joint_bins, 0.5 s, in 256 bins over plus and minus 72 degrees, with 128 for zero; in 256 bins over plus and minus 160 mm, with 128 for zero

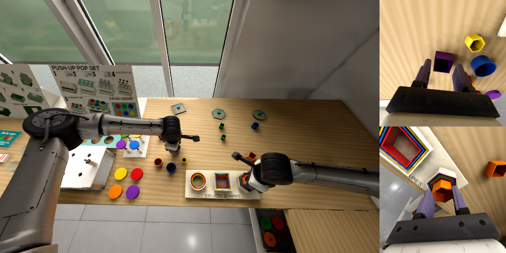R joints 94 57 -115 136 76 -74 17, 348 -229 84, 0 0 -100, 90 -43 0, 39. L joints 86 30 -107 106 81 -73 -20, 477 101 48, 0 0 -100, -99 13 0, 48. Torso joints 314. Base. Camera 229 7 630, 54 5 -84, 10 -100 0

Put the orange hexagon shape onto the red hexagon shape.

126 126 124 126 123 132 129 103 128 127 125 127 128 130 128 131 126 128 128 128
